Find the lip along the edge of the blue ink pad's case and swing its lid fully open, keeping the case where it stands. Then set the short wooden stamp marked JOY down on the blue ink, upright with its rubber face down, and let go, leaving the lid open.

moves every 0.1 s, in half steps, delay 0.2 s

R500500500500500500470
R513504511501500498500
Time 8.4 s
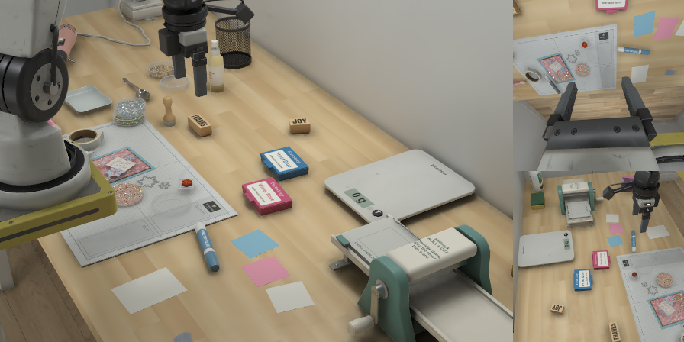C532 R469650560500600500549500413068

R532512530502502494500
R547530546505504493500
R559550557506506489500
R562566560507506487500
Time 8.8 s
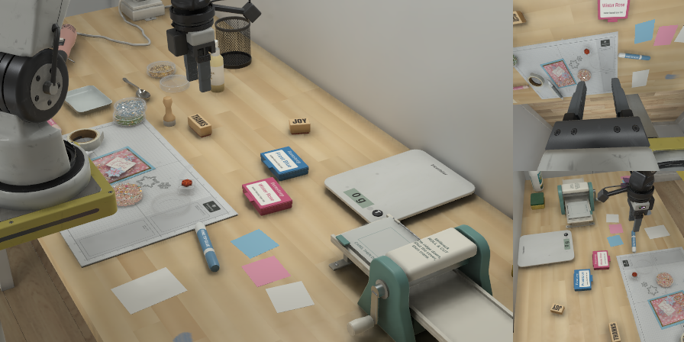C532 R474652564502600501548500412038

R559576557507506487500
R552584550507506487500
R548590544507506487500
R541588535506506489500
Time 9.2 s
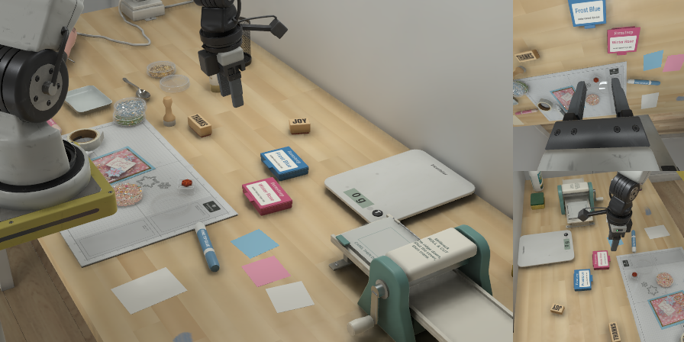C532 R488670577512599506543500410038

R529578525505504491500
R517562517
R509544510501500496500
R505526504501500498500
